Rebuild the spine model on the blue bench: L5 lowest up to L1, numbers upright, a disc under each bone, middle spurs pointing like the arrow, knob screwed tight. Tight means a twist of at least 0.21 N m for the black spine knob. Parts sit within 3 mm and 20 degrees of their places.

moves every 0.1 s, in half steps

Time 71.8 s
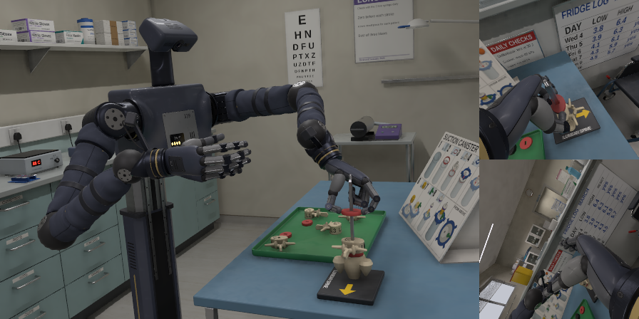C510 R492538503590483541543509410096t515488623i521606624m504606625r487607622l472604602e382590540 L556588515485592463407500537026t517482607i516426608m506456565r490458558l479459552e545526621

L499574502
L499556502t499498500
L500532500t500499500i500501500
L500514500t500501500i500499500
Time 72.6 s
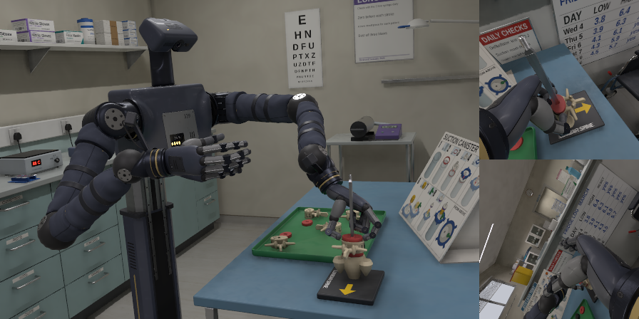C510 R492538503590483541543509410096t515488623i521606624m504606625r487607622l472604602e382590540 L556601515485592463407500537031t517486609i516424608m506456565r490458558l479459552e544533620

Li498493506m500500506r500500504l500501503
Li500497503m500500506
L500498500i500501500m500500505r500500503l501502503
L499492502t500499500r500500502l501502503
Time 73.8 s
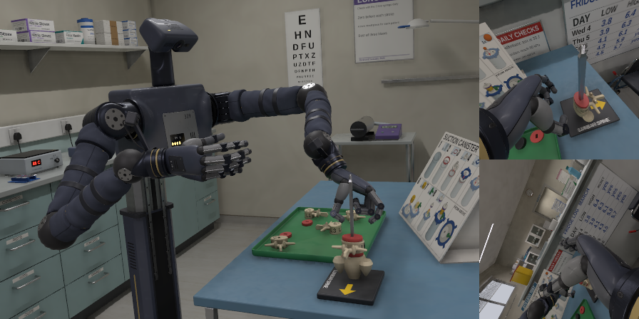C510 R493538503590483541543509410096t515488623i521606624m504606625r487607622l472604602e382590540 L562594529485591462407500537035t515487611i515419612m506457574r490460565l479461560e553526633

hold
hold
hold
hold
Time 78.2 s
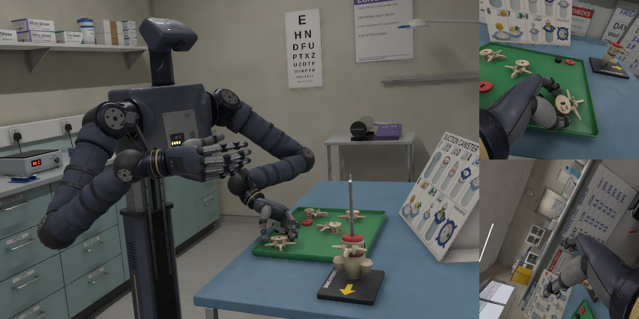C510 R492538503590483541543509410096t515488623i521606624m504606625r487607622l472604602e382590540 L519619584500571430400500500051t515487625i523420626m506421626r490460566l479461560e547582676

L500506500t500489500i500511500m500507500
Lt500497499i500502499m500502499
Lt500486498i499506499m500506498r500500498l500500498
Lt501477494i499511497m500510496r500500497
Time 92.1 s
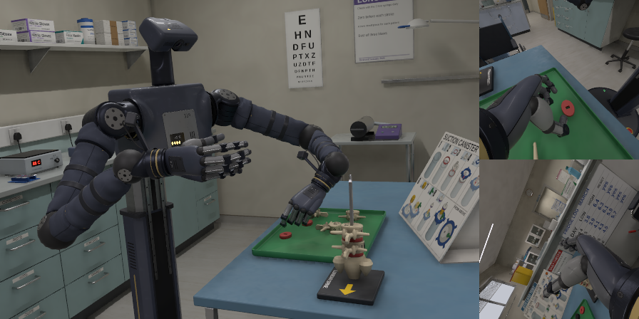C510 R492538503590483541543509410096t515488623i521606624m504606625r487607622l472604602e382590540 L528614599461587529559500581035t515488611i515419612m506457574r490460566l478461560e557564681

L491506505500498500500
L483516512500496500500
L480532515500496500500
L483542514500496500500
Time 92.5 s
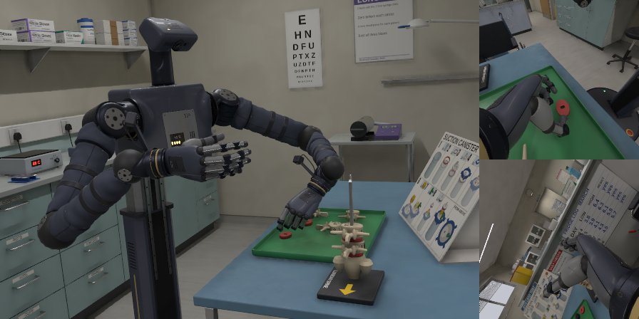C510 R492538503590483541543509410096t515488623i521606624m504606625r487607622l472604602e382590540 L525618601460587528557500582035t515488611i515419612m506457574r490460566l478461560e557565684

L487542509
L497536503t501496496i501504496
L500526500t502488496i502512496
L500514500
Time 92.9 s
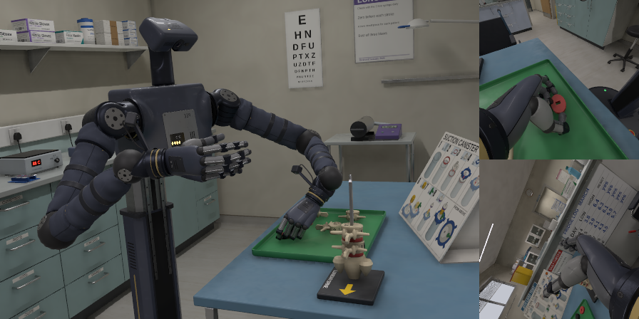C510 R493538503590483541543509410096t515488623i521606624m504606625r487607622l472604602e382590540 L523626602460587527556500583026t517482608i517425609m506457574r490460566l478461560e555568684

L500506500t501492499i501506499
Lt499500499i500503498e503496499
Lt499497499i501506497m500500497r500500497l501500498
Lt499494499i501508497
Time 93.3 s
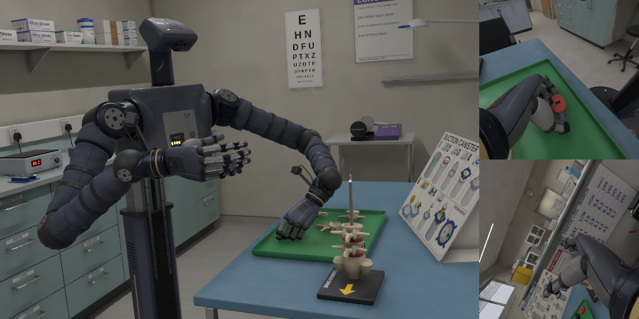C510 R492538503590483541543509410096t515488623i521606624m504606625r487607622l472604602e382590540 L523626602460587527556500583026t517482607i517426607m506457573r490460564l479461559e555568684

Lm500500497r500500497l501499497
Lt499492498i501509498m500500497r500500497l501500497
Lm500500497r500500497
Lm500500497r500500497l500500498
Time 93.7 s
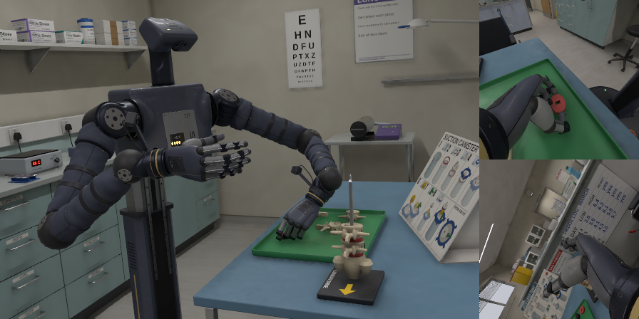C510 R492538503590483541543509410096t515488623i521606624m504606625r487607622l472604602e382590540 L523626602460587527556500583026t517482607i517426607m506457568r490460561l479461555e555568684

hold
L500494500m500500497r500499497l500500498
L500484500
L500468500m500500497r500499498l500499498
L501452498501498503500
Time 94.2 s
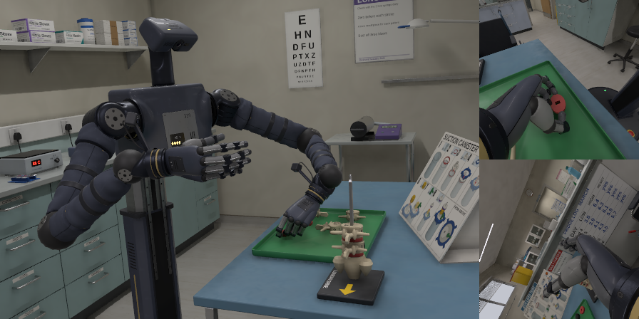C510 R493538503590483541543509410096t515488623i521606624m504606625r487607622l472604602e382590540 L523623602460587527556500583025t517482607i517426608m506456565r490459558l479460553e556566684

L502442495504496506500m500499498r499499498l500499499
L508438488505492509500
L517434472507480510500m500499499r500499499l500499499
L524430456506468511500e511476490
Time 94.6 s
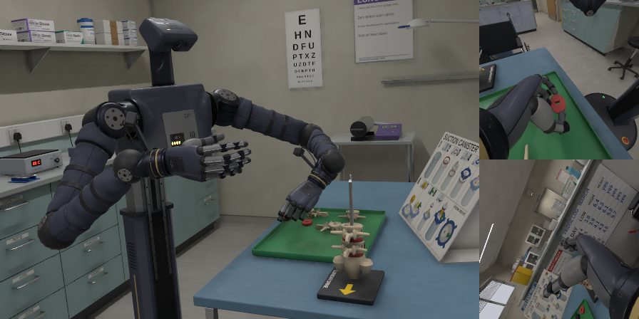C510 R492538503590483541543509410096t515488623i521606624m504606625r487607622l472604602e382590540 L524611600455585527552500586026t517482607i517426608m506456563r490458556l478459552e558563684

L533428440505458513500e512474488
L538426430503450512500
L538426425502446510500
L537426427501444507500
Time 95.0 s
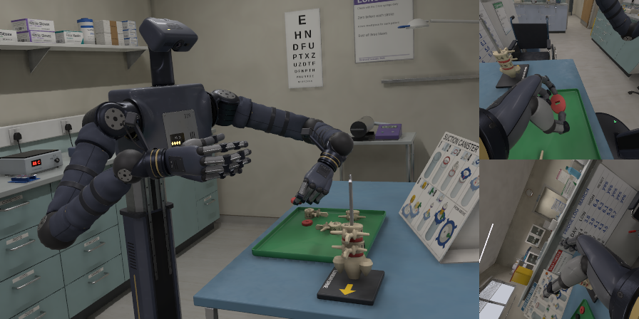C510 R493538503590483541543509410096t515488623i521606624m504606625r487607622l472604602e382590540 L532594584439579510516500599026t517482607i517426608m506455563r490458556l478459551e560557681

L537426427499444506500
L537424427498444504500
L535424428500446500500
L533426427501446498500e513448471
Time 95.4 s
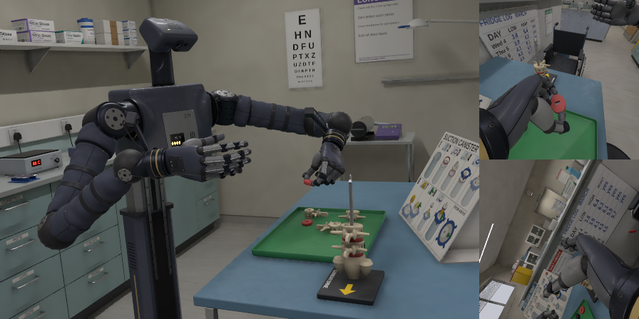C510 R493538503590483541543509410096t515488623i521606624m504606625r487607622l472604602e382590540 L540577567438577485476499597026t517481607i517426608m506455563r490458556l478459551e562550678

L532428424502444496500
L533430423503446493500
L534444419504448491500
L538462416507450490500
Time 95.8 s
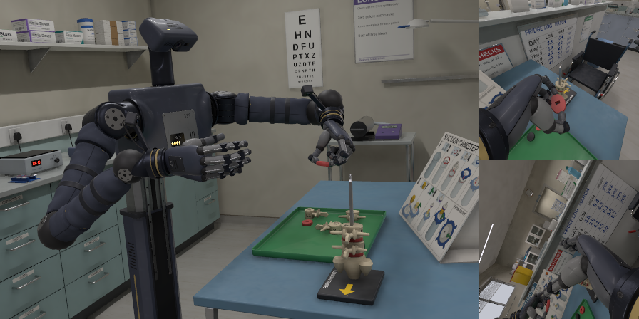C510 R492538503590483541543509410096t515488623i521606624m504606625r487607622l472604602e382590540 L547564552449579467445499583026t517481607i517426608m506455563r490458556l478459551e564539666

L539480412509450489500
L539490408511452490500
L536496411510456492500
L533498418510460492500e462470399
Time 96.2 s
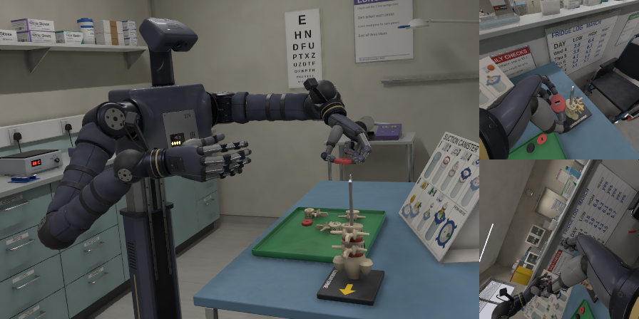C510 R493538503590483541543509410096t515488623i521606624m504606625r487607622l472604602e382590540 L556560530470585457417499556026t517481607i517426608m506455563r490458556l478459551e559533645

L526500437507468494500
L518498460504478495500
L512502483
L506500496501496498500
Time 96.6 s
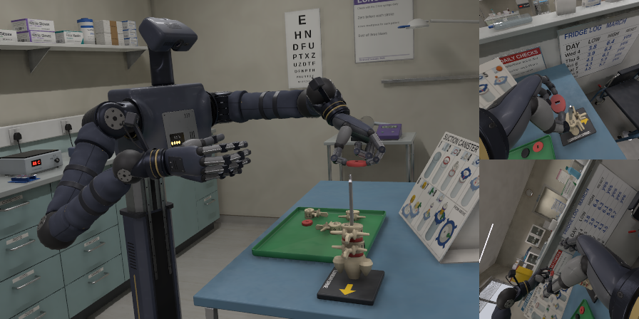C510 R492538503590483541543509410096t515488623i521606624m504606625r487607622l472604602e382590540 L561559520479587456409499542026t517481607i517426608m506455563r490458556l478459551e553530632

hold
hold
hold
hold
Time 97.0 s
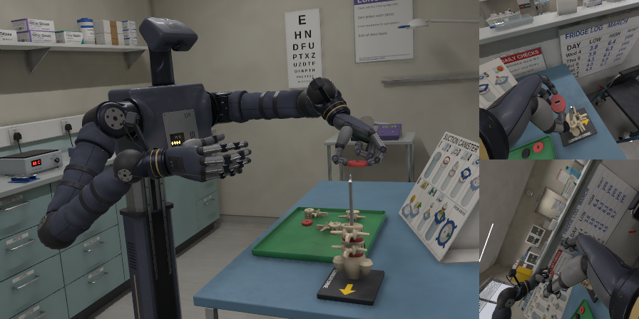C510 R492538503590483541543509410096t515488623i521606624m504606625r487607622l472604602e382590540 L561559520480588456409500541026t517481607i517426608m506455563r490458556l478459551e553530632

L500502500
hold
L498502499
hold
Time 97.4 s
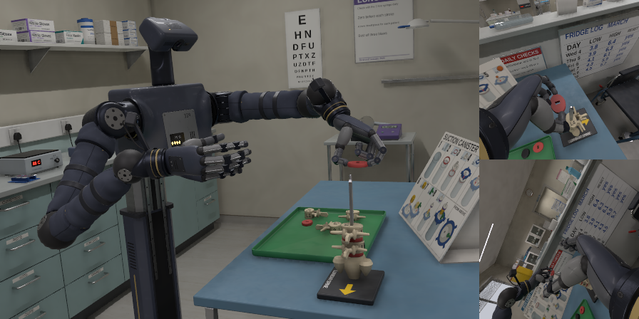C510 R493538503590483541543509410096t515488623i521606624m504606625r487607622l472604602e381590540 L561560520480588456409500541026t517481607i517426608m506455563r490458556l478459551e553530632

hold
hold
L492500494500498500500
L482500485
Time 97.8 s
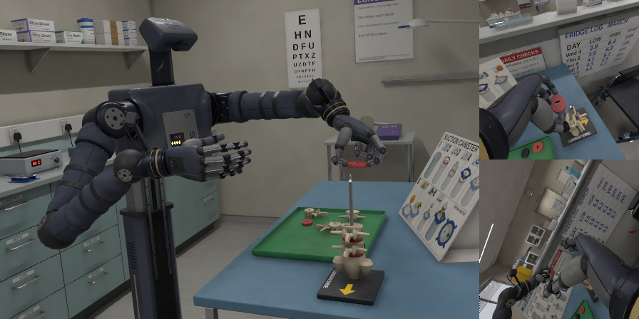C510 R493538503590483541543509410096t515488623i521606624m504606625r487607622l472604602e381590540 L560560520480588456409499541026t517481607i517426608m506455563r490458556l478459551e553530632

L475504478498496499500
L476506476
L485510484500496500500
L496508494
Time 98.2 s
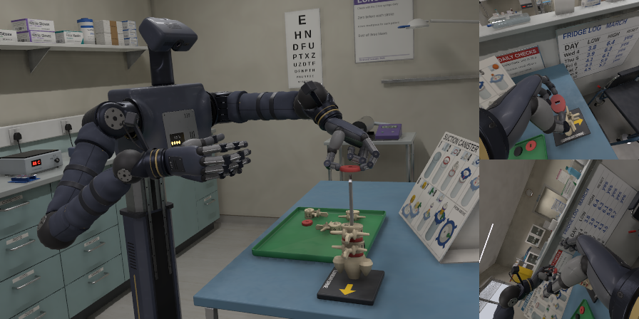C510 R492538503590483541543509410096t515488623i521606624m504606625r487607622l472604602e381590540 L556561515481587455408500538026t517481607i517426608m506455563r490458556l478459551e550531627

L500506500
hold
hold
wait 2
L500502500
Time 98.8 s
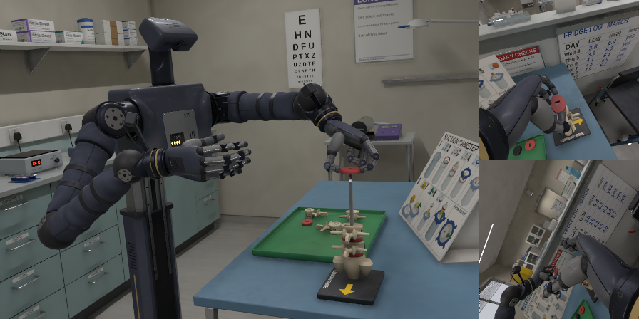C510 R492538503590483541543509410096t515488623i521606624m504606625r487607622l472604602e382590540 L556562515482587455407500538026t517481607i517426608m506455563r490458556l478459551e550531627

L500506500500502500500
L500508500
L500508500
L499508502
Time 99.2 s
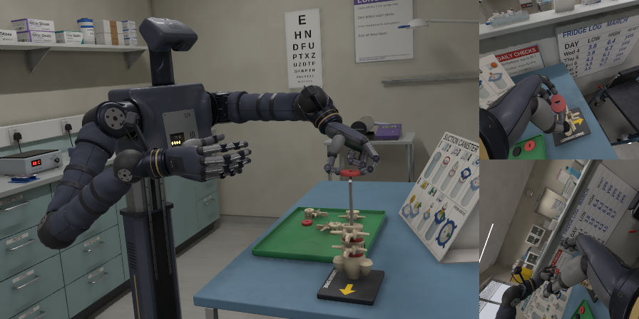C510 R492538503590483541543509410096t515488623i521606624m504606625r487607622l472604602e382590540 L556564515481587455408500539026t517481607i517426608m506455563r490458556l478459551e550532627

L499508502
hold
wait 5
L500498500
hold
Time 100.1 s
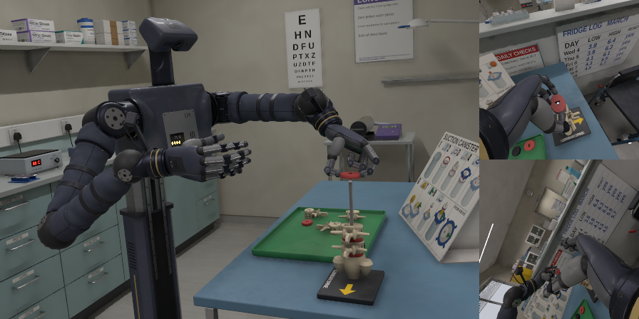C510 R492538503590483541543509410096t515488623i521606624m504606625r487607622l472604602e382590540 L556565515481587455408500539026t517481607i517426608m506455563r490458556l478459551e550533627

hold
hold
L500506500
L500516500
L499538502e502510501
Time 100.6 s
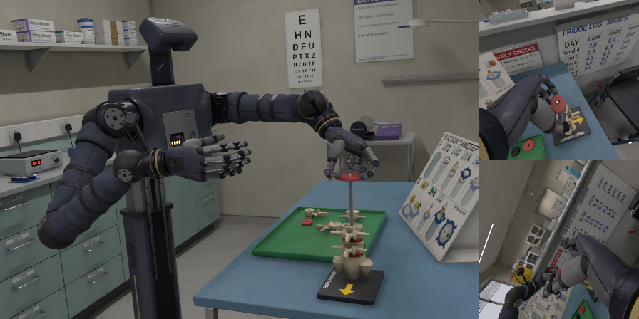C510 R492538503590483541543509410096t515488623i521606624m504606625r487607622l472604602e382590540 L556567515481587455408500539026t517481607i517426608m506455563r490458556l478459551e550533627

L499558502
L500578500
L500590500
L500584500
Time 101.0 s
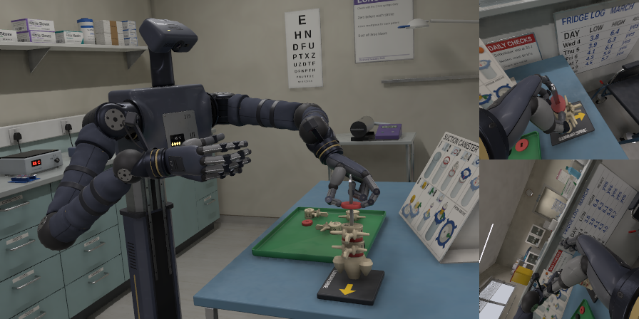C510 R492538503590483541543509410096t515488623i521606624m504606625r487607622l472604602e382590540 L556582515481588455408500539026t517481607i517426608m506455563r490458556l478459551e549541628

L500566500t500495499i501508498
L499540502t500498500i500503500
L499520502t500501500i500499500e499502502
Lt500502500i500498500e499498497
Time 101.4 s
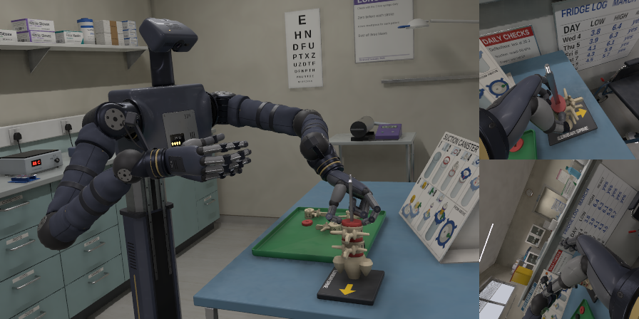C510 R492538503590483541543509410096t515488623i521606624m504606625r487607622l472604602e382590540 L556592515481587455408500539028t517482607i516424608m506455563r490458556l478459551e549546628

Lt499504501i500497499
Lt499504503i500496501
Lt499504504i499495504m500501505r500500503l500501501
Lm500502507r500501504l501502505
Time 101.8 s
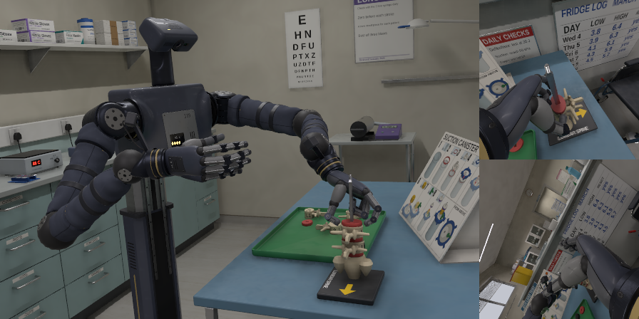C510 R492538503590483541543509410096t515488623i521606624m504606625r487607622l472604602e382590540 L556592515481587455408500539035t516487610i516419611m506456566r490458558l478459552e548546627

Lm500502507r500502507l500501504
Lm500500506l500501503
L502492501m500499504r500501505l500500502
L503486503m500499503r500500502
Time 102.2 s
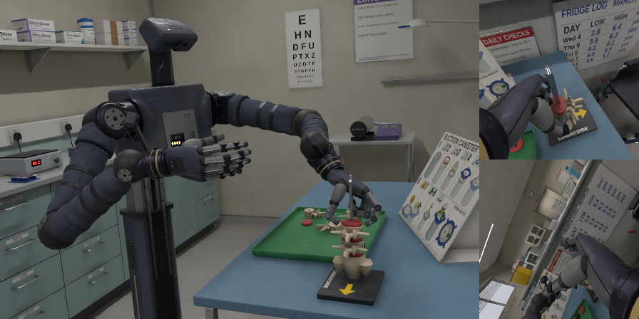C510 R492538503590483541543509410096t515488623i521606624m504606625r487607622l472604602e382590540 L556591515481587455408500538035t516488611i515418612m506457573r490460565l478460556e548545628

L506478516r500500502l501500502
L512476532
L522478549l500500502
L526482560e535486559
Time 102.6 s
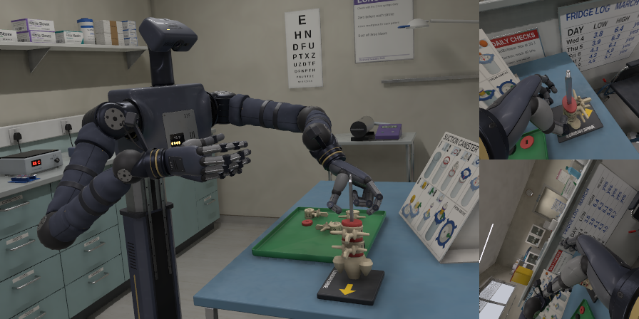C510 R492538503590483541543509410096t515488623i521606624m504606625r487607622l472604602e382590540 L559586523481587455408500538035t516488611i515418612m506456574r490460566l479461558e553544634

L520486553
L512492536
L506498516
hold
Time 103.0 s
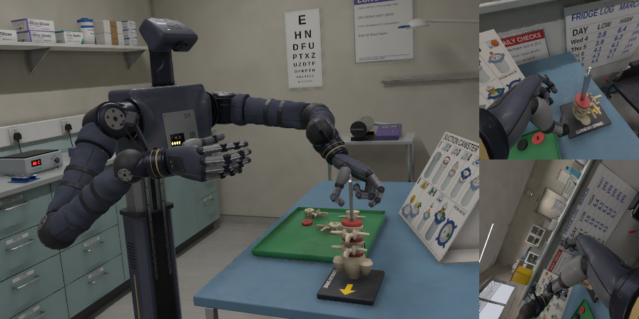C510 R492538503590483541543509410096t515488623i521606624m504606625r487607622l472604602e382590540 L562585530481587455408500539035t516488611i515418612m506456574r490460566l478460559e557542642

L500500500
hold
hold
Lt500501502i500498503m500500503
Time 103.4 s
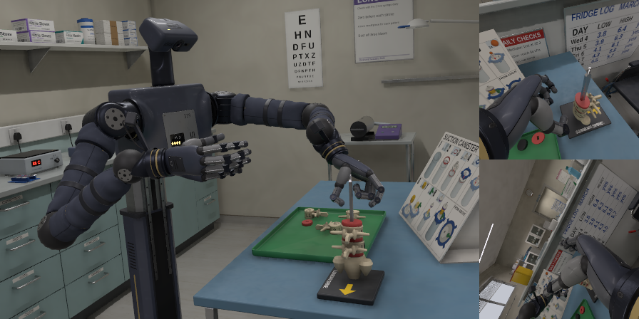C510 R492538503590483541543509410096t515488623i521606624m504606625r487607622l472604602e382590540 L562585530481587455408500539036t516488611i515418612m506456574r490460566l478460559e557542642

Lt502507508i502490510m499498519
Lt502515512i503482512m498478541
Lt497519509i507481508m500453546
Lt499515504i506490503m501449530
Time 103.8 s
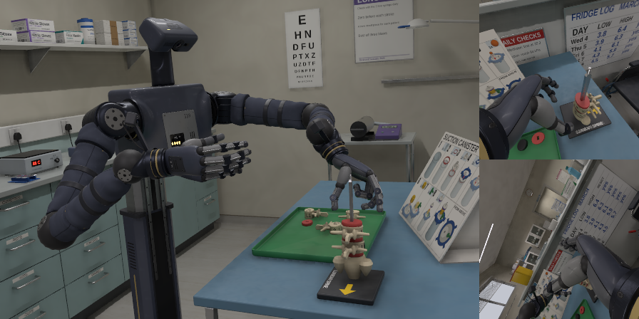C510 R492538503590483541543509410096t515488623i521606624m504606625r487607622l472604602e382590540 L562585530481587455408500539079t515505623i520397625m505426622r490460566l478460559e557542642

Lt501509500i505498501m502463510
Lt501504500i502498500m501478501
Lt499503499m500488499
hold
